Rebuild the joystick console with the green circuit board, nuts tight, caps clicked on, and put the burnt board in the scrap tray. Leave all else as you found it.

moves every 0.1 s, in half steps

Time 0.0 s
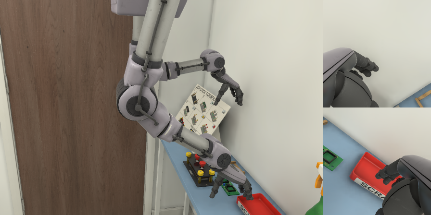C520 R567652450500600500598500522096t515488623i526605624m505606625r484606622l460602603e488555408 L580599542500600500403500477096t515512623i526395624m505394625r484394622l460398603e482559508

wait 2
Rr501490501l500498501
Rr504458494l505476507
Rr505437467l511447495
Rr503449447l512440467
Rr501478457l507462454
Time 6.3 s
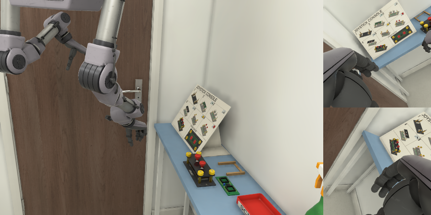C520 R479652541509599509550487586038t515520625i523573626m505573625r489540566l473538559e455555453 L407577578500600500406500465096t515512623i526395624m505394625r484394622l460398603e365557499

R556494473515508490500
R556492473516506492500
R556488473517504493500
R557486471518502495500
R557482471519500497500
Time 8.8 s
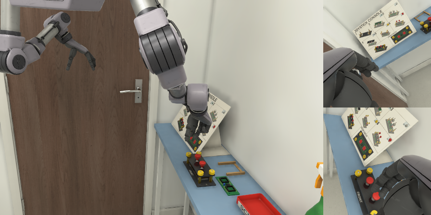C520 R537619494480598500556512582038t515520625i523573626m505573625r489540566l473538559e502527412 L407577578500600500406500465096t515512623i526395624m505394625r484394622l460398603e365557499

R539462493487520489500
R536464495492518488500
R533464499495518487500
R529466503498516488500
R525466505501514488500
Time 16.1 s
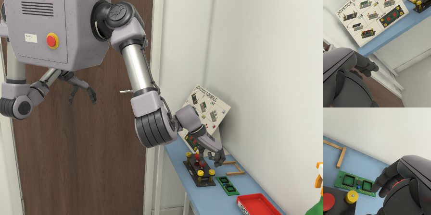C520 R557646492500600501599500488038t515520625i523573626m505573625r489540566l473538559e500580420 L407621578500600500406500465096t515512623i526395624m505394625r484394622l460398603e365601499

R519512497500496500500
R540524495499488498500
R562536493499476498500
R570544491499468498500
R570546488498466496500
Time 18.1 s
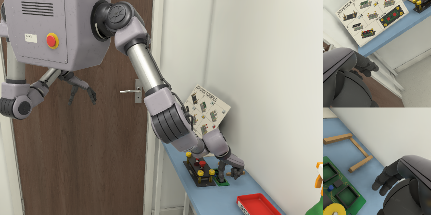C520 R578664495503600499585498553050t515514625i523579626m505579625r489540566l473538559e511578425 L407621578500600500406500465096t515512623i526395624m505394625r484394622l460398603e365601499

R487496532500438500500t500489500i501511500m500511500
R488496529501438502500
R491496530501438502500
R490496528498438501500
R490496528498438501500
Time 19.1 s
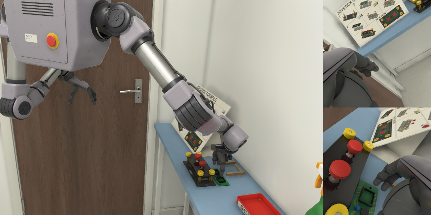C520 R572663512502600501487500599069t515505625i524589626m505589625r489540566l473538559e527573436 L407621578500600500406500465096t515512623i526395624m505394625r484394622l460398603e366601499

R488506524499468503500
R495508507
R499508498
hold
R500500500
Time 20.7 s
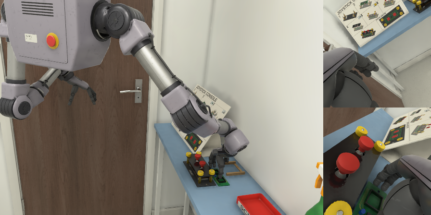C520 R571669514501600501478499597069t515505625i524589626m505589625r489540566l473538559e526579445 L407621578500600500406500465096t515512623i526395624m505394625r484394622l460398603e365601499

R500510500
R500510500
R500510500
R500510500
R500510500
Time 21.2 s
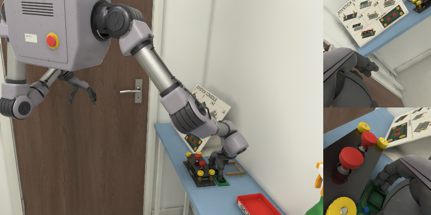C520 R571671514501600501478499597069t516505625i524589626m505589625r489540566l473538559e525580447 L407621578500600500406500465096t515512623i526395624m505394625r484394622l460398603e365601499

R499500498t499499500i500502500
Rt499505500i500499500m500498500
R500500500t500510500i500496500m500495500r500500497l500500498
Rt501514500i500494500m500493499
Rt500513500i500494500r500500497l500500497
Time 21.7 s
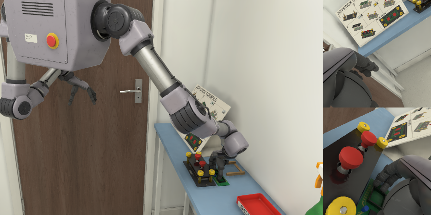C520 R571671513501600501478499597060t515510625i524586626m505585625r489540564l473538558e525580447 L407621578500600500406500465096t515512623i526395624m505394625r484394622l460398603e365601499

Rt500512499i500493500m500492499r500500497
Rt500509499i500495499m500493499l500500498
R500502500t501509499r500500497l500500498
Rr500500497l500500498
Ri500496500l500501498
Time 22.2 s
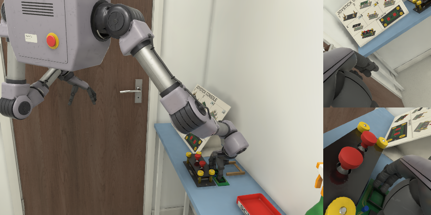C520 R571671514501600501478499597058t515511624i524584625m505584625r489540559l473538555e525580447 L407621578500600500406500465096t515512623i526395624m505394625r484394622l460398603e365601499

Rr500501497l500501498
hold
Rl500501498
Rr500501499
hold
hold
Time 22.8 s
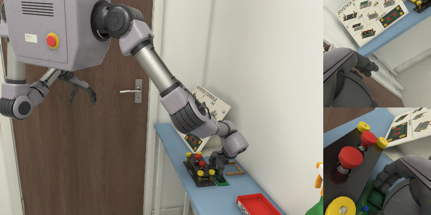C520 R571671513501600501478499597058t515511624i524584625m505584625r488542556l472539551e525580447 L407621578500600500406500465096t515512623i526395624m505394625r484394622l460398603e365601499

R500494500
R500482500500502500500
R502464499500508500500
R501444497500516500500
R500418496500532500500
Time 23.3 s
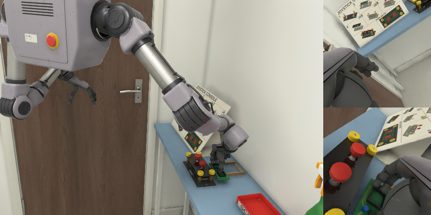C520 R571661513501600500487500599058t515511624i524584625m505584625r488542556l472539551e527575440 L407621578500600500406500465096t515512623i526395624m505394625r484394622l460398603e365601499

R494408492500542500500
R479434486503538501500
R468460478503532501500
R464470474500530500500
R467470472500530500500
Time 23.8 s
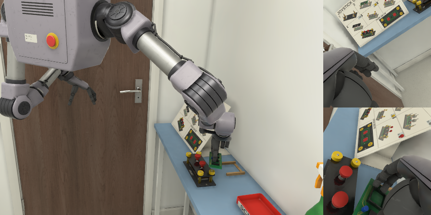C520 R564646508501600500520500598058t515511624i524584625m505584625r488542556l472539551e531556422 L407621578500600500406500465096t515512623i526395624m505394625r484394622l460398603e365601499

R475478473502528499500
R482490473502522499500
R486494473500520500500
R488496472500520500500
R489496474501520502500
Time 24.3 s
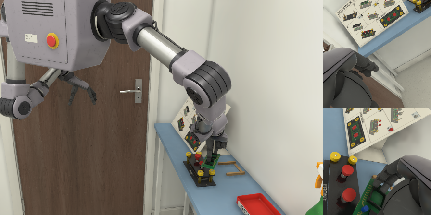C520 R559643501502600500540499592058t515511624i524584625m505584625r488542556l472539551e531547416 L407621578500600500406500465096t515512623i526395624m505394625r484394622l460398603e365601499

R489496474501520502500
R490496472500520500500
R515500468501532502500
R558508461503554501500
R585514465502560499500
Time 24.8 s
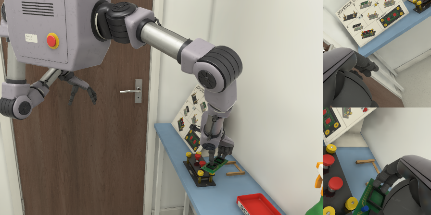C520 R566643492502600501569498573058t516511624i524584625m505584625r488542556l472539551e537537418 L407621578500600500406500465096t515512623i526395624m505394625r484394622l460398603e365601499

R583526473500556500500
R573532485500550500500
R560556489500550500500
R537584494500550500500
R512594501500542500500t499510499m500494500r500501500l500501499
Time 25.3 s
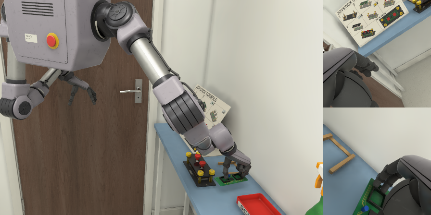C520 R582659488501600500594499533058t515511624i524584625m505584625r488542556l472539551e518568419 L407621578500600500406500465096t515512623i526395624m505394625r484394622l460398603e366601499

R500584504500530500500
R499562503499518498500
R497538504
R499522503
hold
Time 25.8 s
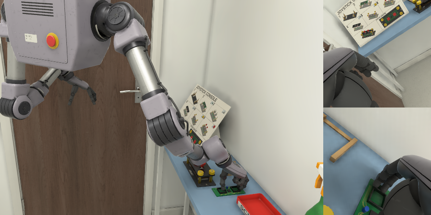C520 R582671488501600500597499523058t514511624i524584625m505584626r488543556l472540551e508583430 L407621578500600500406500465096t515512623i526395624m505394625r484394622l460398603e365601499

Rt502510499
hold
R498502501t502509500i500497500m500495499
Rt500504500i500499500m500498500
Rt499500500i500501500m500501500
Rt499499500
Rm500501500
Rt500499500i500501500m500501500
Rt500498500i500502500m500502500
Rt500496500i500503500m500502500
Rt500496500i500501500
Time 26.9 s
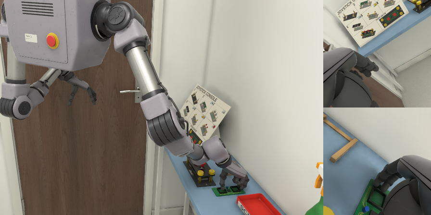C520 R582671488501600500597499523065t514508624i524588625m505587626r488543556l472540551e508583431 L407621578500600500406500465096t515512623i526395624m505394625r484394622l460398603e365601499

Rt500496500
Rt500497500
R500492500
R500478500
R500478500r500499504l500499503
R500490500t501501500r500498506l501497505
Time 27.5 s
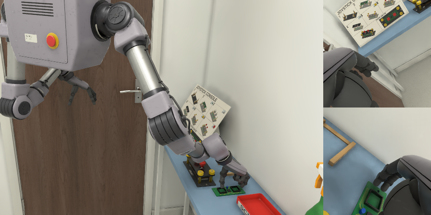C520 R582668488502600500597499523068t514505624i524587625m505588625r488543557l472540551e509581428 L407621578500600500406500465096t515512623i526395624m505394625r484394622l460398603e365601499

Rr500497507l501498506
Rr500499505l500499505
Rt500501500i500499500m500499500r500499504l500500504
R490472507t500505500i500495500m500496500r500500503
R474434520t500508500i499492500m500492500
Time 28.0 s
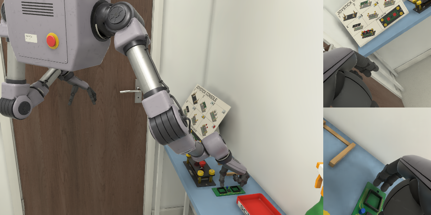C520 R581665489501600500597499523064t515507624i524586625m505586626r489540565l473538559e510580427 L407621578500600500406500465096t515512623i526395624m505394625r484394622l460398603e365601499

R450424537499500503500t500510500i499490500m500490500
R423436556t500511500i500495500m500490500
R410452565t500504500i500495500m500495500
R408462566501500502500t500503500i500496500m500496500
R425474555t500499500i500499500m500499500
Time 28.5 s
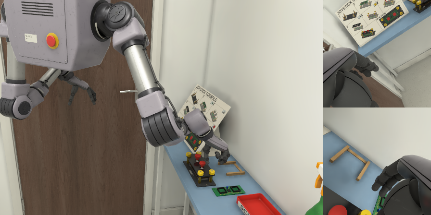C520 R562649503501600500597499523042t515518624i523575625m505575626r489540566l473538559e503582425 L407621578500600500406500465096t515512623i526395624m505394625r484394622l460398603e365601499

R440484545t501505500i500498500m500496499r500500498l500500499
R464498526t500501500m500499500r500500499l500500501
R488506511t500501500m500499500
R500508500m500501500r500500501l500500501
Rm500501500
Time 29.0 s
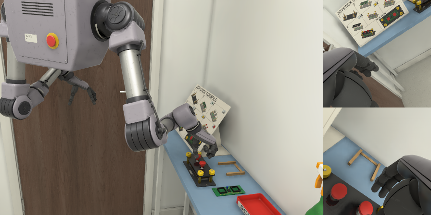C520 R553648509500600500597500523038t515520624i523573625m505572625r489540565l473538560e493589430 L407621578500600500406500465096t515512623i526395624m505394625r484394622l460398603e365601499

Rt500501500
hold
hold
R500512500
R500528500500502500500
R498536501
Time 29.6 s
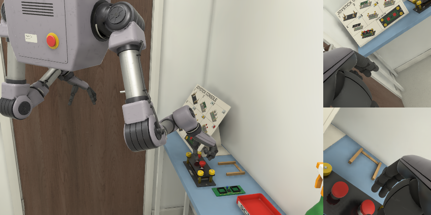C520 R553651509500600500597500522038t515520624i523573625m505573625r489540566l473538560e491590431 L407621578500600500406500465096t515512623i526395624m505394625r484394622l460398603e365601499

R498536501
R500526500
hold
hold
Rm500499500
